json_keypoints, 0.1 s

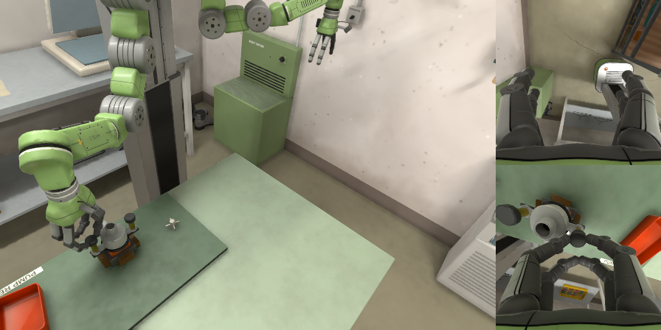R 263 -590 123, -1 0 -100, 16 -99 0, 20, tips 19 -18 147, 18 18 146, -18 6 142, -18 -6 142. L 418 474 287, 0 0 -100, 0 -100 0, 126, tips 18 74 147, 18 -74 147, -18 -74 147, -18 74 147. Base. Camera 775 -781 745, -35 67 -65, 85 52 8
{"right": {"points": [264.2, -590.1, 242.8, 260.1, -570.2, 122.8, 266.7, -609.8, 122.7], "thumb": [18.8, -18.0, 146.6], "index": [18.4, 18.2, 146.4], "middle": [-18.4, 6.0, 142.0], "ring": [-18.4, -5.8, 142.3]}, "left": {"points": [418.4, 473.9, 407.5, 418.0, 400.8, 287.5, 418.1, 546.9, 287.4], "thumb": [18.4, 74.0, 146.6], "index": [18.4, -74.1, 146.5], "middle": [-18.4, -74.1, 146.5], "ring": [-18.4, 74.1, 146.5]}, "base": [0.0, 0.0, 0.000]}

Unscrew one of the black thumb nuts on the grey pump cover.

{"right": {"points": [267.9, -599.6, 242.2, 259.0, -589.4, 122.3, 275.3, -608.5, 122.1], "thumb": [18.7, -3.3, 141.4], "index": [18.4, -2.4, 138.6], "middle": [-18.4, -1.4, 139.0], "ring": [-18.4, 1.7, 139.2]}, "left": {"points": [418.3, 473.6, 407.6, 418.1, 400.4, 287.7, 418.2, 546.5, 287.5]}, "base": [0.0, -0.1, 0.000]}
